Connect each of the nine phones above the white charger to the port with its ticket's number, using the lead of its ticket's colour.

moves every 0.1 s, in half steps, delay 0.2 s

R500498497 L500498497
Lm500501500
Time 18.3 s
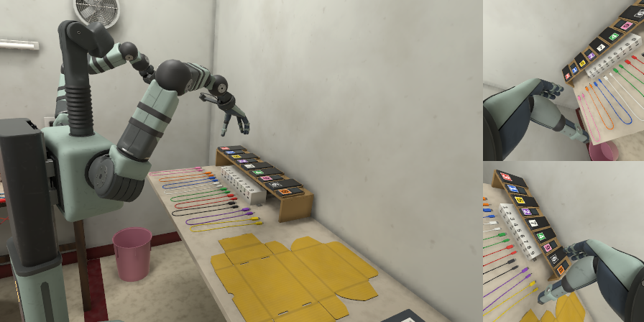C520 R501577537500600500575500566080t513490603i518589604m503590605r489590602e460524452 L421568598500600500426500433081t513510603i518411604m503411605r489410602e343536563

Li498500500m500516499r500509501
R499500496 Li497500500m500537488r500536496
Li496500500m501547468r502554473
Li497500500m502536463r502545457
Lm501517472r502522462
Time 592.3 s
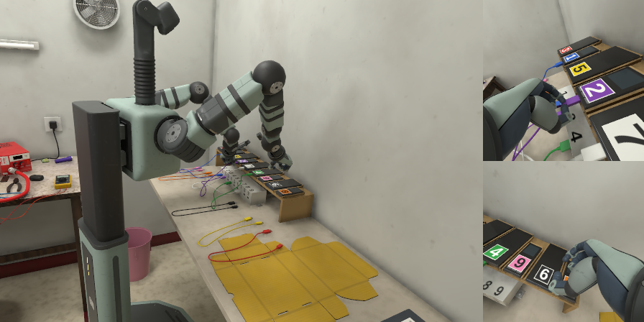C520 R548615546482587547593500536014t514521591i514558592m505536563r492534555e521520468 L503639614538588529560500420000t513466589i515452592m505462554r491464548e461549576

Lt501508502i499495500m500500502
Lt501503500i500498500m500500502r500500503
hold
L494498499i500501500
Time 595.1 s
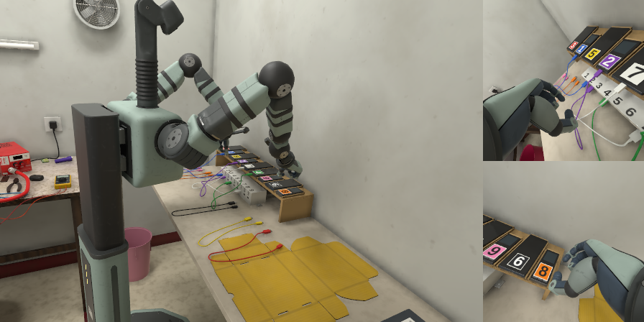C520 R557614523485587548595500531014t514521591i514558592m505536563r492534555e525520451 L493617585511599505545500411011t515477590i515444592m505463562r492467556e454522560

B481444470
B481445471
B482448472
B484453475
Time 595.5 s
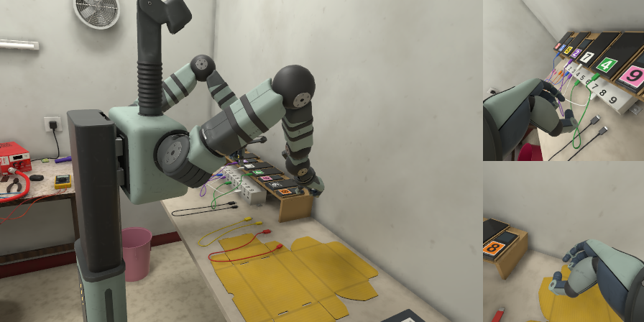C520 R568614486489587549597500522014t514521591i514558592m505536563r492534555e530520418 L511617553511599504537500407011t515477590i515444592m505463562r492467556e469522533

L495500503 B487459478
B490467483
B493477488
B496488493
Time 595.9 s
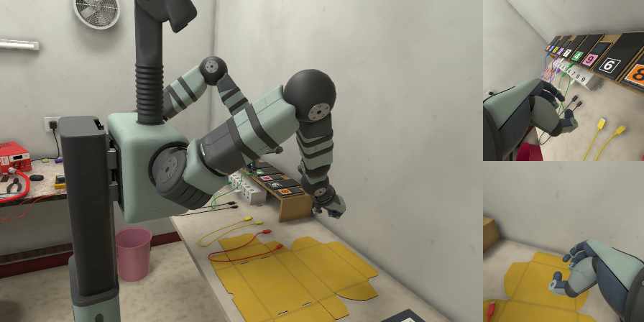C520 R575614455493586550599500515014t514521591i514558592m505536563r492534555e532520389 L523616526512599504530500405011t515477590i515444592m505463562r492467556e480522508

hold
hold
hold
hold
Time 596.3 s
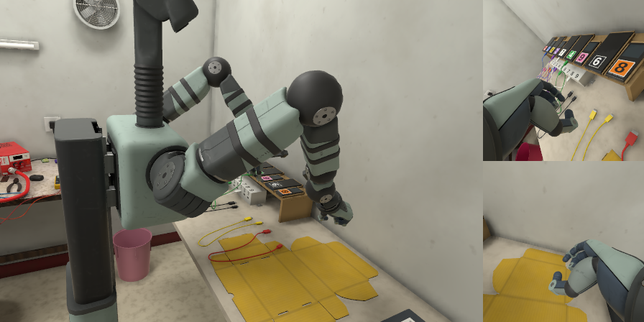C520 R576614448494586550599500513014t514521591i514558592m505536563r492534555e532520381 L525617520512599503528500404011t515477590i515444592m505463562r492467556e483522501

hold
hold
hold
hold
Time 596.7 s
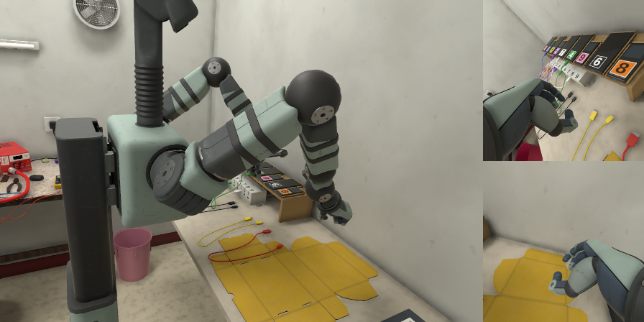C520 R576615449494587550599500513014t514521591i514558592m505536563r492534555e532520380 L525617520512599503528500404011t515477590i515444592m505463562r492467556e483522501

hold
hold
L498514498500498500500
L499534496500496500500
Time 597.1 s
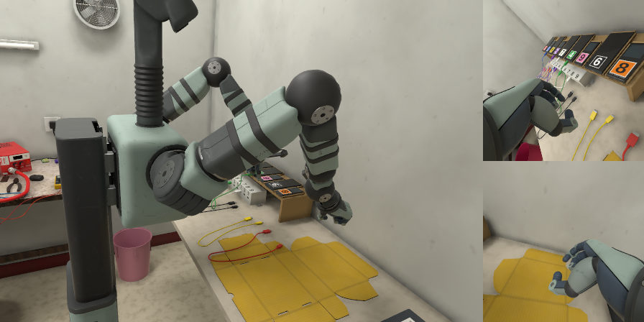C520 R576614449494587550599500513014t514521591i514558592m505536563r492534555e532520380 L525617520512599503528500404011t515477590i515444592m505463562r492467556e483522501

L501554496500494500500
L503570497500494500500
L501584496500492498500
L501594496500490498500
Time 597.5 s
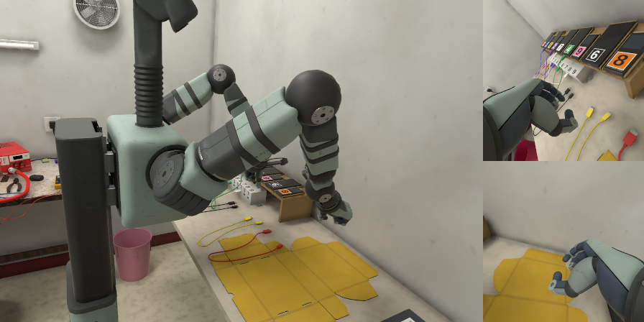C520 R576614449494587550599500513014t514521591i514558592m505536563r492534555e532520380 L526626520511599504532500405011t515477590i515444592m505463562r492467556e487527500

L498594498500490500500
L498588498500492500500
L498576498500494500500
L498562500500496498500
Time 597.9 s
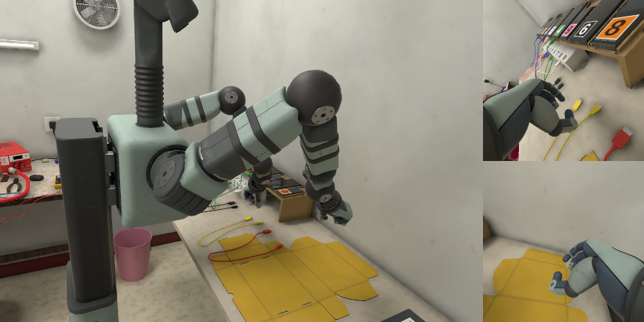C520 R576614449494587550599500513014t514521591i514558592m505536563r492534555e532520380 L526646519511599505538500408011t515477590i515444592m505463562r492467556e496542499

L498546502e508546508
L496530501e504540517
L498516502
hold
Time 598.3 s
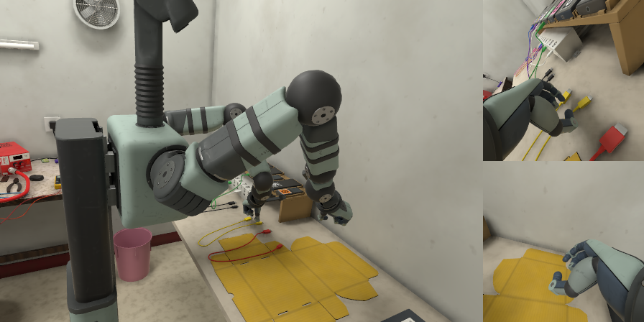C520 R576614449494587550599500513014t514521591i514558592m505536563r492534555e532520380 L526659519511599505541500409011t515477590i515444592m505463562r492467556e500555499

L498498500
hold
hold
hold
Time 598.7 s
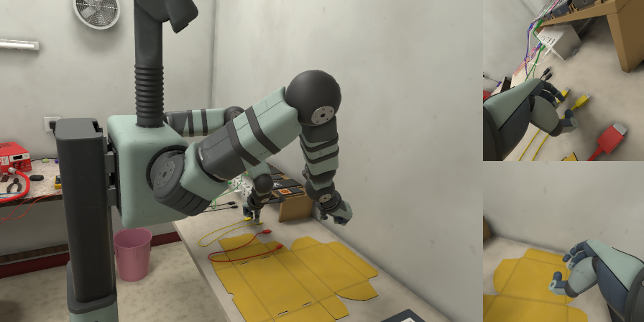C520 R576614449494587550599500513014t514521591i514558592m505536563r492534555e532520380 L526660519511599505540500409011t515477590i515444592m505463562r492467556e500558500

L503502505
L511506507498502500500
L515510507
L515514507500504500500
L507516504
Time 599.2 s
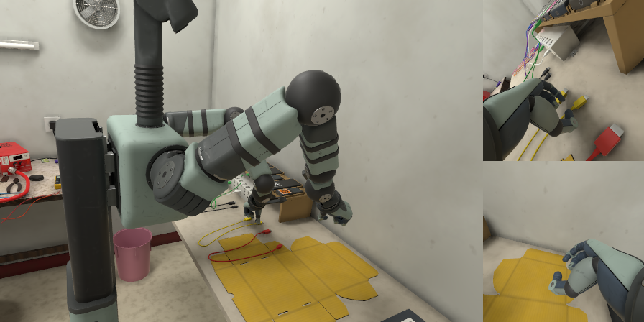C520 R576614449494587550599500513014t514521591i514558592m505536563r492534555e532520380 L528661519511599505540500408011t515477590i515444592m505463562r492467556e500559500

L500514500
L498508500
L498504500
L498502500
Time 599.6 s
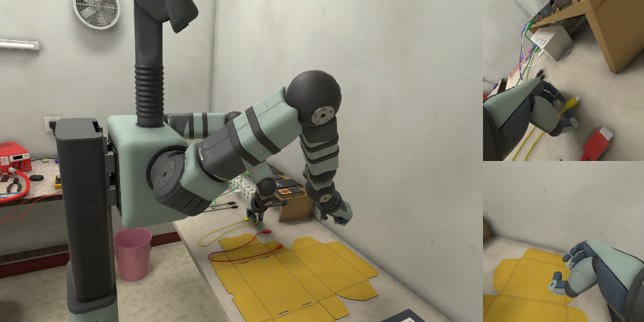C520 R576615449494587550599500513014t514521591i514558592m505536563r492534555e532520380 L530664520511599505538500408011t515477590i515444592m505463562r492467556e501563499

L498502500
L498504500
L498504500
hold
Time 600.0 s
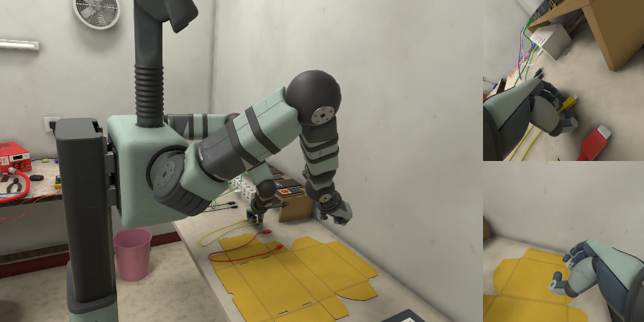C520 R576614449494587550599500513014t514521591i514558592m505536563r492534555e532520380 L530665520511599505538500408011t515477590i515444592m505463562r492467556e501564499

hold
Lt500499500i500501500
Lt500496500i500505500
hold
Lt500496500
Li501504500
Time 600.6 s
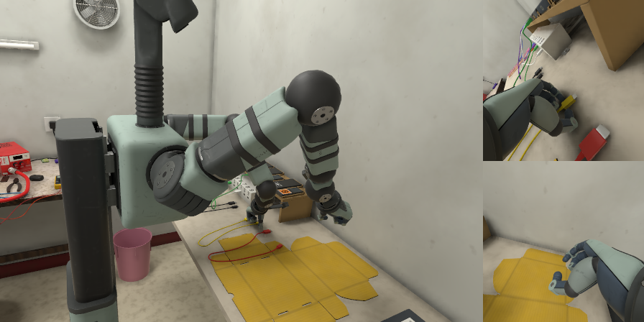C520 R576614449494587550599500513014t514521591i514558592m505536563r492534555e532520380 L530666520511599505538500408010t515476590i515445591m505463562r492467556e501564499

Li501504500
Lt500498500i501504500
Lt500502500i499500500
Lt500499499i500502499m500500499r500499498
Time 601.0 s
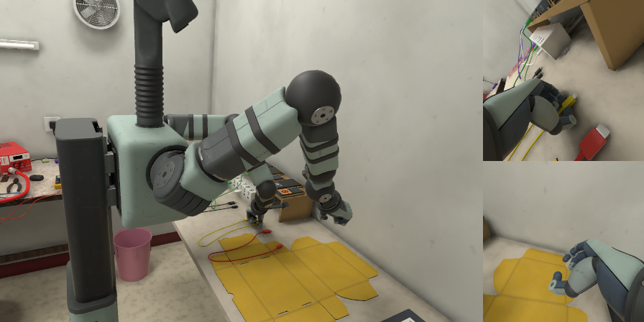C520 R576614449494587550599500513014t514521591i514558592m505536563r492534555e532520380 L530666520511599505538500408004t515473590i516450591m505463562r492467556e501564499

Lt500497498i500503498m500500497r500500497
hold
L498500502t500496499i500504499m500500497r500500498
Li501504499m500500497r500500498
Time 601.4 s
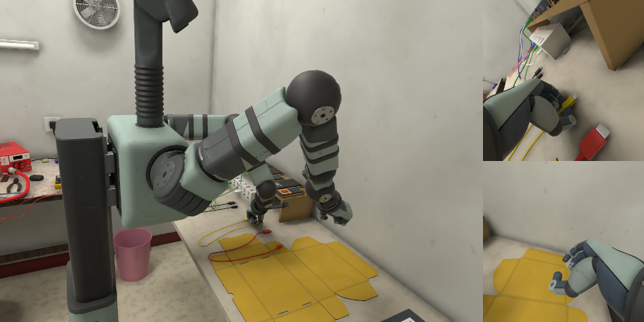C520 R576614449494587550599500513014t514521591i514558592m505536563r492534555e532520380 L530666520511599505538500408003t515473590i515451591m505463561r492466554e501564499

Lr500500498
Lt501495499m500500497r500500498
Li501504498r500500498
hold
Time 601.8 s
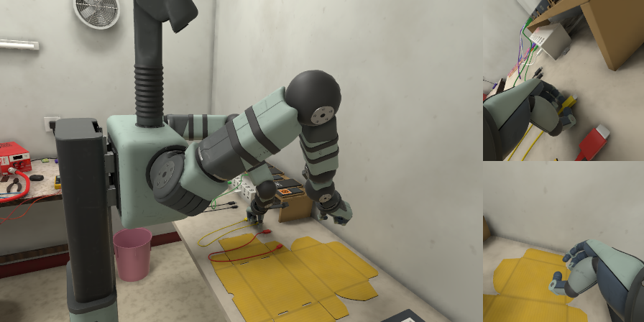C520 R576614449494587550599500513014t514521591i514558592m505536563r492534555e532520380 L530666520511599505538500408003t515473590i516452591m505463557r492466552e501564499

Lm500500498r500500498
hold
R496498501500502500500 L498498502t500494498i500506498m500499498r500499498
R486500497496514501500 L498484502t501491496i501508496
R475500494490528500500 L495466503i501509495
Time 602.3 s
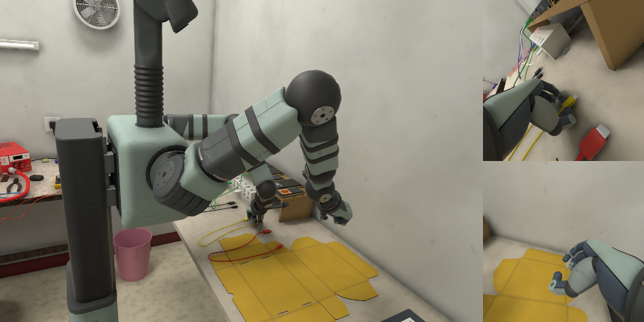C520 R576614449494587550599500513014t514521591i514558592m505536563r492534555e532520380 L530666520511599505538500408002t515472590i516452591m505463554r492466549e501564499

R469498493488536497500 L482452515t502490496i502510495r499499499
R469498493488536499500 L465448527500502500500
R471498493490536500500 L455460535500516500500
R473500492489536502500 L450476540500530500500
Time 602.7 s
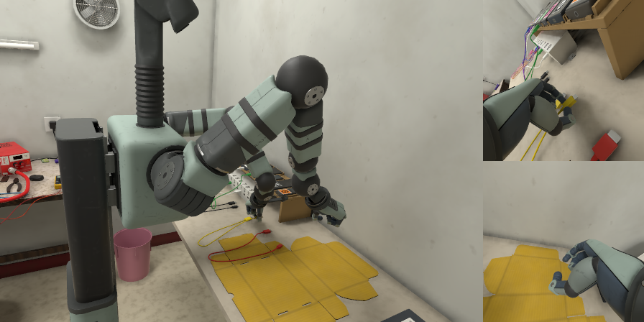C520 R572615447504590544600500492014t514521591i514558592m505536563r492534555e528515391 L528658522511599505538500408003t515472590i516452592m505462553r491465547e500558501

R475500492489536502500 L447484544500534500500
R473500492489538504500 L445488543500534500500
R473500492491538504500 L445492543500536500500
R473500494491536504500 L445492543500536500500
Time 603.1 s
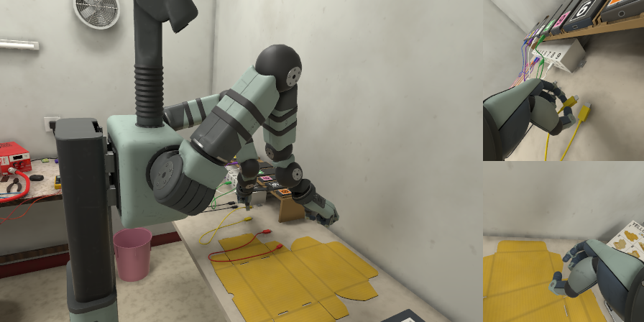C520 R566615445513593535594499466014t514521591i514558592m505536563r492534555e520511409 L517653531512599502518500402002t515472591i518452592m505462553r491465547e495547510

R473500492490536506500 L446490541500536500500
R473500492490536506500 L446490541500536500500
R475500492492536507500 L446492541500534500500
R475502492492536507500 L446492541500534500500
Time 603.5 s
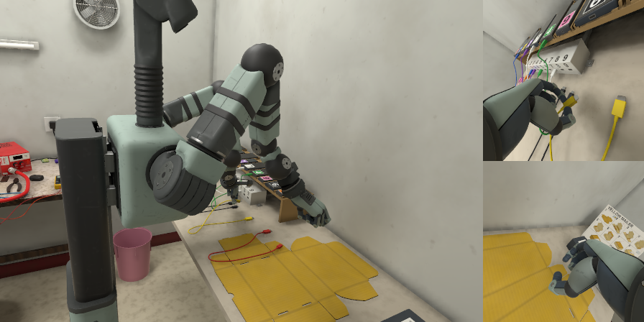C520 R561616444517596524581500441014t514521591i514558592m505536563r492534555e512511421 L506652540512599499490500401002t515472591i518452592m505462553r491465547e487541521

R475502492492534507500 L448492542500536500500
R473500492494534509500 L447490544500536500500
R474500490494536509500 L445490543500536500500
R475500490494536509500 L446490539500536500500
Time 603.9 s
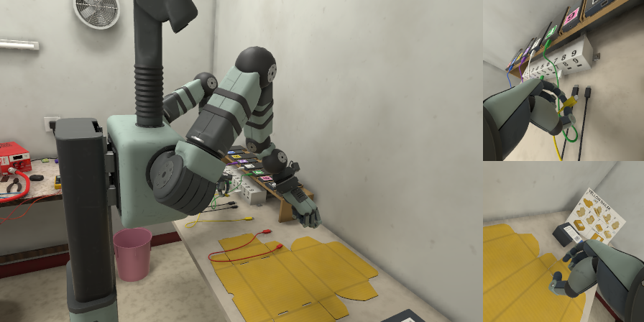C520 R556616442518597515565500424014t514521591i514558592m505536563r492534555e509513427 L495650548511599496467500406002t515472591i518452592m505462553r491465547e472536536

R475502490496534509500 L448490540500538498500
R478502489496532509500 L450490540500538498500
R488500491497520505500 L451490538500538500500
R497500495 L453492537502536500500
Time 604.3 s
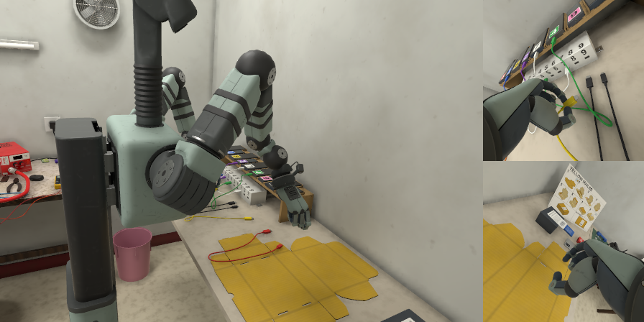C520 R550617440513599506539500408014t514521591i514558592m505536563r492534555e510515429 L482649559510599492441500419002t515472591i518452592m505462553r491465547e440535550

L458492532502530500500
L466494523500522500500
L481496512500512500500
hold
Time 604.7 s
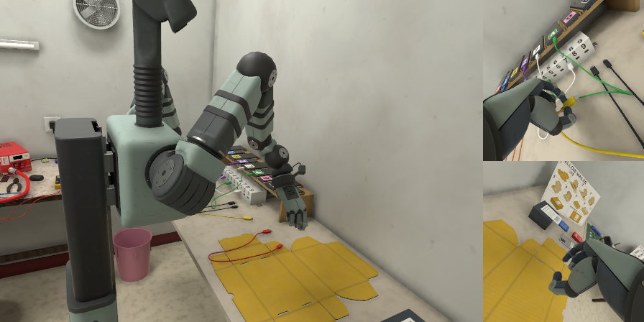C520 R549617440512599504534500406014t514521591i514558592m505536563r492534555e511515430 L472647567508599490423500436002t515472591i518452592m505462553r491465547e424535551

Lt503490495i500510493r500499500
hold
L498498498
hold
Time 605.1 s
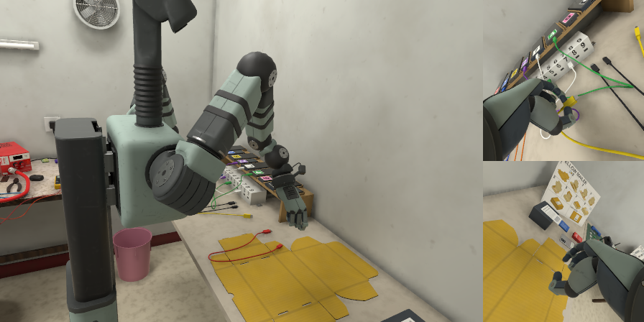C520 R549617440512599504534500406014t514521591i514558592m505536563r492534555e511515430 L471647568508599490421500439002t516472591i518452592m505462553r491464547e423534551

R499500496
R500500492 L501498494
hold
hold
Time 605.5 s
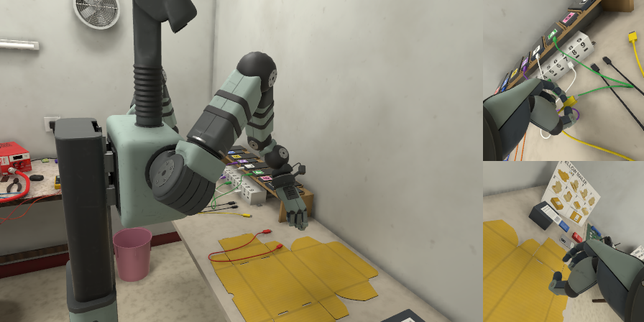C520 R549617440512599504534500406014t514521591i514558592m505536563r492534555e511515430 L471647568508599490421500439002t516472590i519452592m505462553r491464547e423534551

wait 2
L500498498
L501498494 B500501501
L504498493 B500502501
L504498491 B500503502
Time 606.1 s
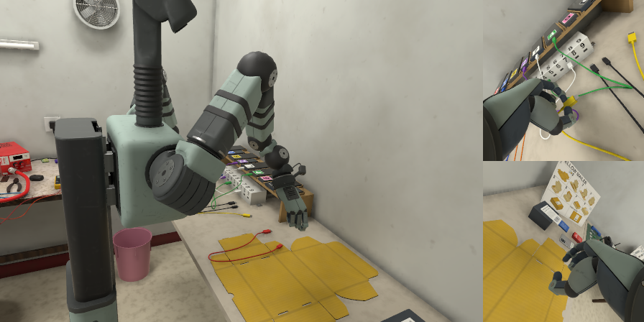C520 R549617439512599504534500406014t514521591i514558592m505536563r492534555e511515430 L471647568508599490421500439002t516472590i519452592m505462553r491464547e423534551

L507498489500502500500 B501504502
L509498486 B501506503
L510498484 B501507503
L510498482500502500500 B501507504
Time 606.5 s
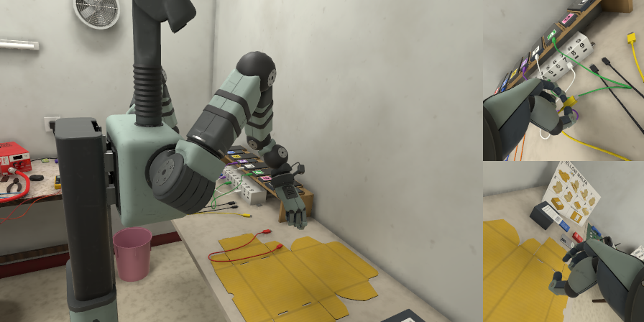C520 R548617441512599504535500406014t514521591i514558592m505536563r492534555e511515431 L471647567507599490421500439002t516472590i519452592m505462553r491464547e423534552

L513498480 B501507505
L515498479502502500500 B501508505
L516498475500502500500 B501510506
L518498476500502500500 B501511506
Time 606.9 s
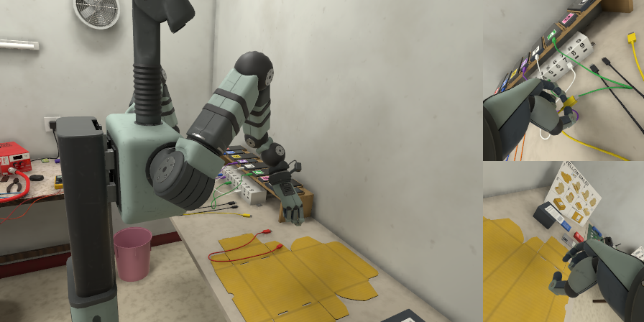C520 R547617446512599504536500407014t514521591i514558592m505536563r492534555e509515435 L471647567507599490421500439002t516472590i519452592m505462553r491464547e422534555

L519500474500504500500 B501511506
L520500472 B502512507
L523496469501502498500 B502513508
L523498469500504500500 B502513508
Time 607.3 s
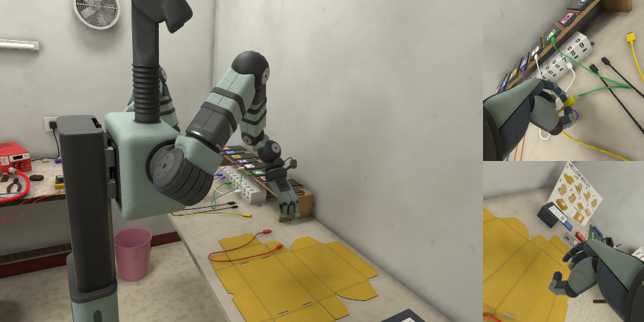C520 R545617452512599504537499407014t514521591i514558592m505536563r492534555e508515440 L471647567507599490421500439002t516472590i519452592m505462553r491464547e421535559

L524498467500504500500e518504503 B501513508
L524498465500504500500 B501514508
L524498465 B502515508
L525498464500504500500 B502516509
